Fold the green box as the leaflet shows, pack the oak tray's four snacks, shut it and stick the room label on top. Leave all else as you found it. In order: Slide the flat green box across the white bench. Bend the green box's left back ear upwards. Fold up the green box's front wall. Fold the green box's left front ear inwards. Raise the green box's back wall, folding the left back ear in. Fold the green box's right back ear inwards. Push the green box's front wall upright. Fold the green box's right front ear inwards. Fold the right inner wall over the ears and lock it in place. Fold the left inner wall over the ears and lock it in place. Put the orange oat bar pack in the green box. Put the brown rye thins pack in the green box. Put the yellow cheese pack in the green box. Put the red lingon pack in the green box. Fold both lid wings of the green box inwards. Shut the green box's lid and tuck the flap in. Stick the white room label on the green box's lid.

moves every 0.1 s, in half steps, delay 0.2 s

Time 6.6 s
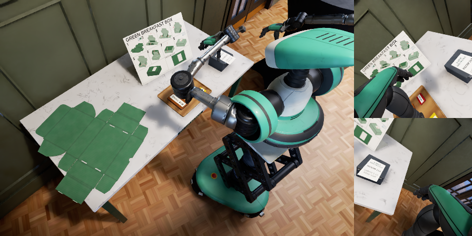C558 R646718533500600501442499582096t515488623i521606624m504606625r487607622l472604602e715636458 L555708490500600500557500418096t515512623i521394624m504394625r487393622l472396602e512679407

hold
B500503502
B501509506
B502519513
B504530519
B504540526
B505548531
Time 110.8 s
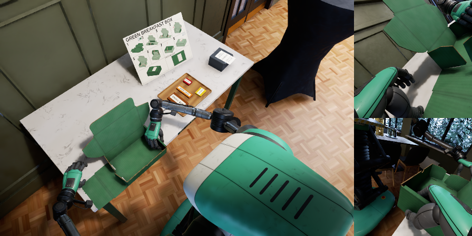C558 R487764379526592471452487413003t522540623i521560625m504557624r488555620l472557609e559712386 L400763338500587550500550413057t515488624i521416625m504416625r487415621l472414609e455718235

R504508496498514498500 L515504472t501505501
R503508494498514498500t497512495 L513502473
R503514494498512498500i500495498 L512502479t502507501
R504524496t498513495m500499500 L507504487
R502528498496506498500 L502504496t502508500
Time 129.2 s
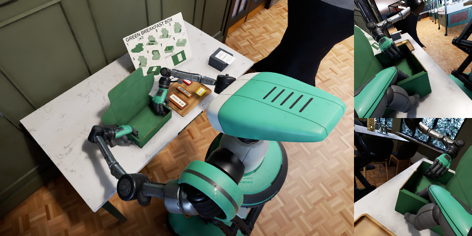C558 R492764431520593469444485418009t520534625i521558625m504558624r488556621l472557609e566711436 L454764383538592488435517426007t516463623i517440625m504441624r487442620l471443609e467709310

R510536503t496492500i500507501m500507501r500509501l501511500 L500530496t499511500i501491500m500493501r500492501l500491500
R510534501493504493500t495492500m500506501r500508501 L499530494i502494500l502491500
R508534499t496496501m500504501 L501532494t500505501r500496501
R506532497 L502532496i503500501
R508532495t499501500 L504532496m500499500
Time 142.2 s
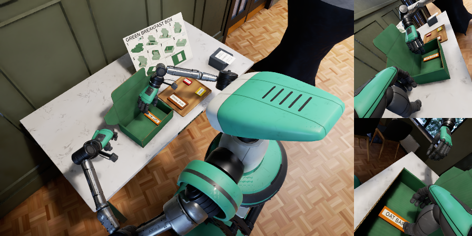C558 R473743422498600499437498422046t515516625i521577626m504577626r488578622l473580610e568707440 L435731364504599517477517404030t515475624i521430625m504431625r487430621l472428609e467699263

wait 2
R531480529t500498500i500503500m500503500r500502500l500502500
R562464560500502500500t500492500i500509500m500508500r500508500l500508500
R582460582t500487500i500514500m500513500r500513500l500510499
R587470584500504500500t500484500i500516500m500516500r500516500l500511497
R585480586l500509497
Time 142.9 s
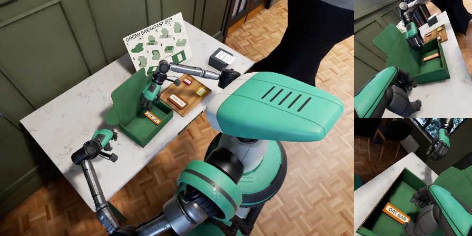C558 R481738429498600499437498423056t515511625i521583626m504582626r487583622l473586610e578705444 L435731364504598517477517404030t515475624i521430625m504431625r487430621l472428609e467699263

R585490584500504498500
R584506582500506498500
R584524574500506498500
R565556544500506498500e560494500
R541576510502506498500
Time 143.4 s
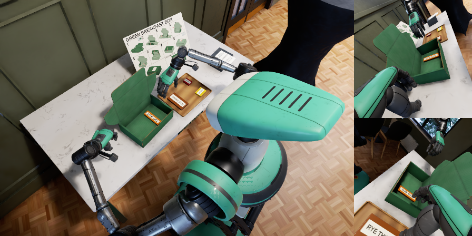C558 R503736450498600499434498425084t515497625i521596626m504596626r487597622l473595607e597701448 L435731364504598517477517404030t515475624i521430625m504431625r487430621l472428609e467699263

R518560494
hold
hold
R500500498
hold
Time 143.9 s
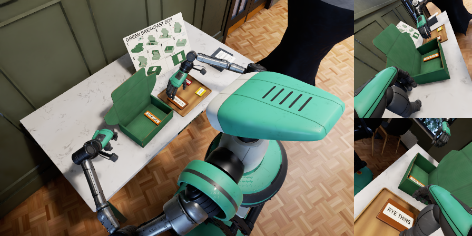C558 R510747453499600500431499427084t515497625i521596626m504596626r487597622l473595607e603702447 L435731364504599517477517404030t515475624i521430625m504431625r487430621l472428609e467699263

R500512500
R502536502
R504556502
R504562504
R502552504
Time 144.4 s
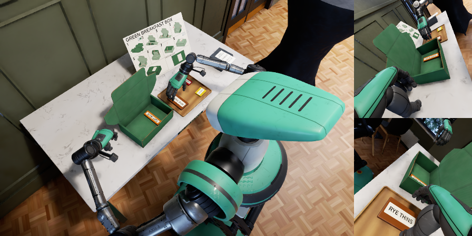C558 R510754454499600500431499427084t515497625i521596626m504596626r487597622l473595607e602704446 L435731364504599517477517404030t515475624i521430625m504431625r487430621l472428609e467699263

R500536500
R500520500
R502514500
R502512502
R504510504
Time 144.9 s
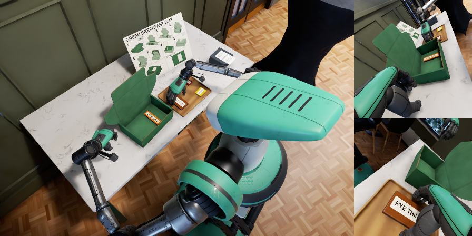C558 R511763454499600500431499427084t515497625i521596626m504596626r487597622l473595607e602707444 L435731364504599517477517404030t515475624i521430625m504431625r487430621l472428609e467699263

R504510504
R502512502
R500512500
hold
Rm500501500
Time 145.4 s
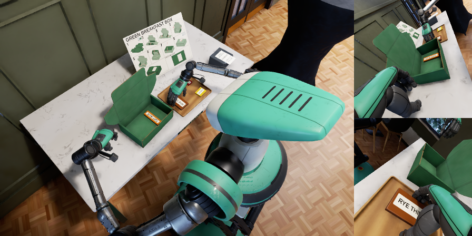C558 R511765455499600500431499427084t515497625i521596626m504596626r487597622l473595607e602708444 L436731364504599517477517404030t515475624i521430625m504431625r487430621l472428609e467699263

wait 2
R502500500t500504500i500496500m500495500r500496500l500495502
R502498500
Rt500504500i500496500r500496500l500495502
Rt500504500i500496500m500495500r500496500l500495501
Rt500504500i500496500m500495500r500496500l500496500
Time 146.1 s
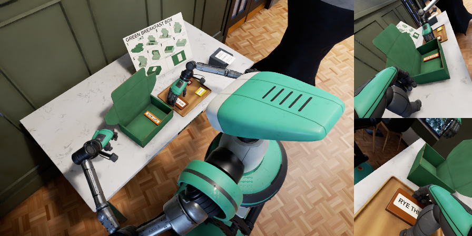C558 R511765455499600500431499427077t515501625i521593626m504592625r488593622l473591609e602708444 L435731364504599517477517404030t515475624i521430625m504431625r487430621l472428609e467699263

Rt500504500i500496500m500495500r500496500l500496500
Rt500504500i500496500m500495500r500495500l500496500
Rt500504500i500496500m500495500r500495500l500495500
Rt500504500i500496500m500495500r500495500
Rt500499500i500496500m500499500r500495500l500496500
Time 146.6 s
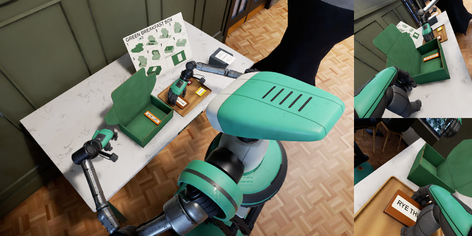C558 R511765455499600500431499427065t515506625i521587626m504586625r488587622l473584609e602708444 L435731364504599517477517404030t515475624i521430625m504431625r487430621l472428609e467699263

Ri500501500m500501500r500495500l500496500
R500498500t500505500i500499500m500499500l500501500
R500488500t500510500i500497500m500498500r500499500
R500472500r500499500
R500444502t500510500i500496500m500497500
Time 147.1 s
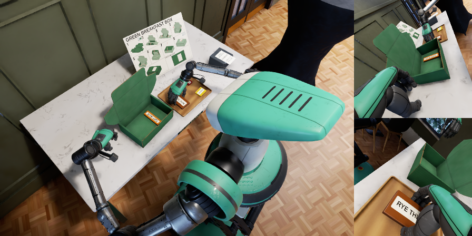C558 R511765455499600500431499427063t516506625i521585626m504584625r487582622l473579609e602708444 L435731364504599517477517404030t515475624i521430625m504431625r487430621l472428609e467699263

R500424500i500495500
R500440500
Rm500497499l500499500
hold
hold
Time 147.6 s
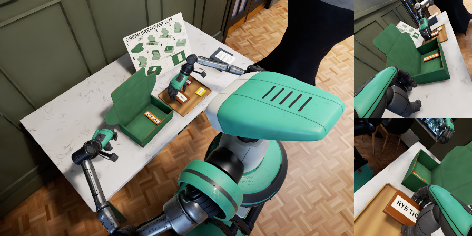C558 R511752455499600500431499427061t516508625i521584626m504584626r487583622l473581609e603704446 L436731364504599517477517404030t515475624i521430625m504431625r487430621l472428609e467699263

hold
R497454508500498500500
R489414511500496500500
R467404487500494500500e465476515
R443432451500492500500
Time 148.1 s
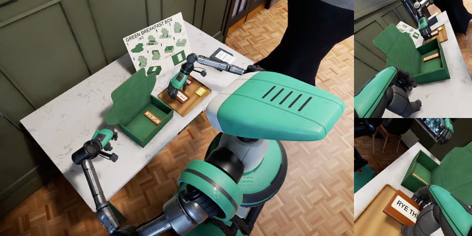C558 R511747456499600500432499427061t516508625i521584626m504583625r487583622l473580609e602702447 L436731364504599517477517404030t515475624i521430625m504431625r487430621l472428609e467699263

R425460427500492500500
R418480418500494500500
R417496414500496500500
R417502414500496500500
R419508413
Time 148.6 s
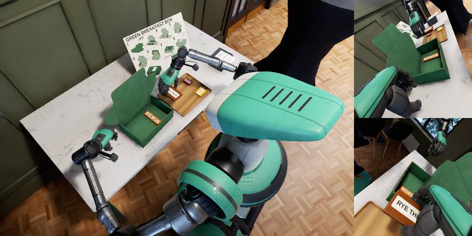C558 R495735442499600500436499423061t516508625i521584626m504583625r487582622l473580609e585703446 L435731364504599517477517404030t515475624i521430625m504431625r487430621l472428609e467699263

R419512413500498502500
R419516413500498502500
R419516413t499509500e424504467
R423518413500498502500
R430526418
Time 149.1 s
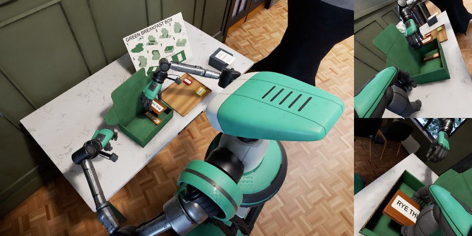C558 R474738420500600499438499422061t516508625i521584626m504583625r487583622l473580609e566706439 L435731364504599517477517404030t515475624i521430625m504431625r487430621l472428609e467699263

R455550446
R482578478
R500596500
R502594504
R502572502
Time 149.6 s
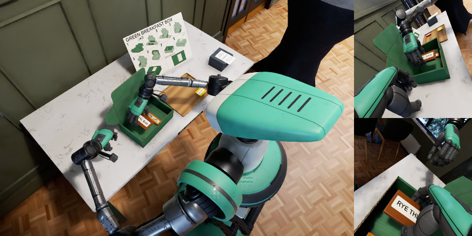C558 R462751407500600500439499421061t515508625i521584626m504583625r487583622l473580609e557710431 L435731364504598517477517404030t515475624i521430625m504431625r487430621l472428609e467699263

R502548500
R500530500
R502524500
R502514500
hold
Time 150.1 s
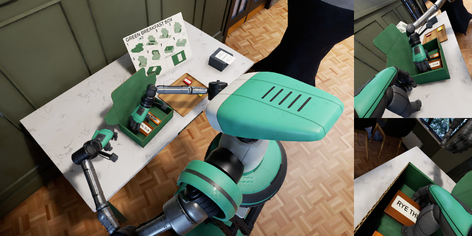C558 R462765407499600499438499421061t515508625i521584626m504583625r487583622l473580609e558714428 L435731364504599517477517404030t515475624i521430625m504431625r487430621l472428609e467699263

hold
Rt500504500i500498500m500499500r500499500
Rt501500500i500500501m500500501r500500501
Rt500499500i500501500m500501500r500501500l500501500
Rt500499500i500502500m500502500r500502500l500502500
Rt500498500i500503499m500503499r500503499l500503500
Rt500497500i500503500m500503500r500503500l500504500
Rt499493500i500506500m500507500r500509500l500507500
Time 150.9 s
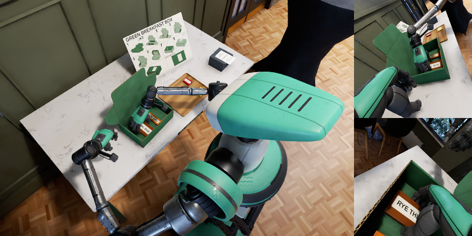C558 R462766407499600499438499421064t516506625i521585626m504585625r487584622l473582609e558714428 L436731364504599517477517404030t515475624i521430625m504431625r487430621l472428609e467699263

Rt499492500r500508500l500509499
Rt499492499i500504500m500506500
Rt500498499m500505500l500505498
R500490500
R500472500t501503501m500501501
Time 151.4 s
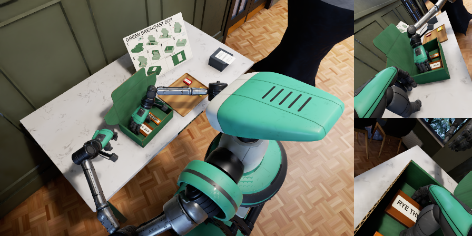C558 R462766407499600499438499421079t515497624i521592626m504591625r487593622l473592608e558714428 L436731364504599517477517404030t515475624i521430625m504431625r487430621l472428609e467699263

R498442500t500503500
R500412500m500499500e496468522
R505398508t500501500e499464528
R516402519e507468531
R536428539e527480533
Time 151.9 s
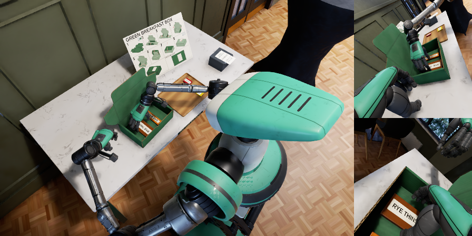C558 R462753407499600500438499421077t515501624i521592626m504593625r487594622l473592608e558709432 L435731364504599517477517404030t515475624i521430625m504431625r487430621l472428609e467699263

R556450563e550486539
R572470579 L500498500
R580478583
R582480580
R584482578
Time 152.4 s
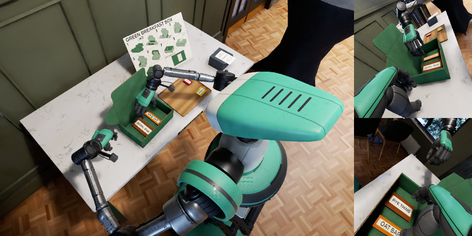C558 R474739420498600500438499421077t515501624i521593626m504593625r487594622l473592608e571706441 L435731364504598517477517404030t515475624i521430625m504431625r487430621l472428609e467699263

R584486576498500498500
R586490576
R590494576500502498500
R592498573e582474516
R593500569
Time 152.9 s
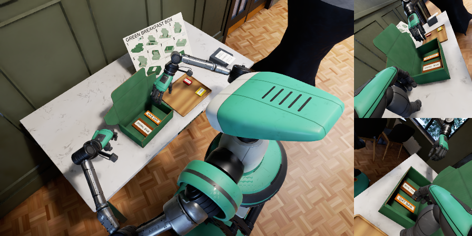C558 R496735440498600499438498421077t515501624i521593626m504593625r487594622l473592608e591703447 L435731364504598517477517404030t515475624i521430625m504431625r487430621l472428609e467699263

R593504567
R595512565
R595518563498502498500
R596524559
R596530555
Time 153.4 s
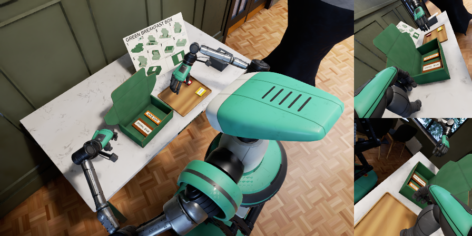C558 R520736457499600500438499422077t515501624i521593626m504593625r487594622l473592608e611696448 L435731364504598517477517404030t515475624i521430625m504431625r487430621l472428609e467699263

R595540551
R595552545
R573546531
R538526516
hold
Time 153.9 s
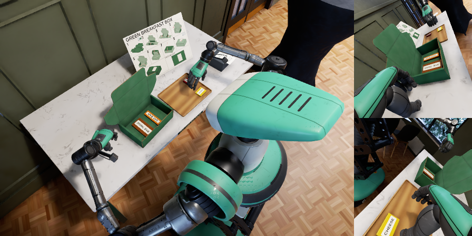C558 R543746469499600499437498422077t515501624i521593626m504593625r487594622l473592608e625688446 L435731364504598517477517404030t515475624i521430625m504431625r487430621l472428609e467699263

hold
hold
R498524498500502500500t500499500i500501500m500501500r500501500l499503499
R498550500
R496566500e484526500
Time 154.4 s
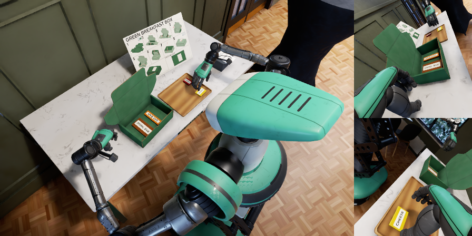C558 R546748471499600499437499422077t515501624i521593626m504593625r487594622l473592608e625688445 L435731364504599517477517404030t515475624i521430625m504431625r487430621l472428609e467699263

R494562503
R496544500
R500528498
R500516500
R500514500
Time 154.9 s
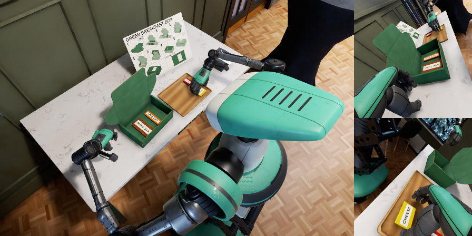C558 R545761471499600499436498423079t515500624i521593626m504594625r487594622l472595607e622694445 L435731364504599517477517404030t515475624i521430625m504431625r487430621l472428609e467699263

R500512498
R498510496
R498510496
R500512498
R500510500
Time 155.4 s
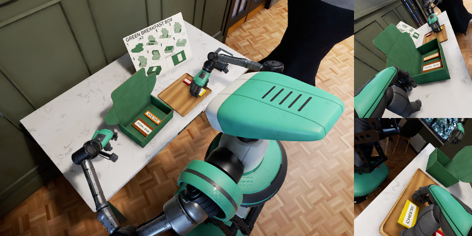C558 R545765471499600499436499423079t515500624i521593626m504594625r487594622l472595607e621695445 L435731364504599517477517404030t515475624i521430625m504431625r487430621l472428609e467699263

R502508500
Rt500501500
hold
hold
R502502500t500506500i500497499m500495500r500496500l501496502
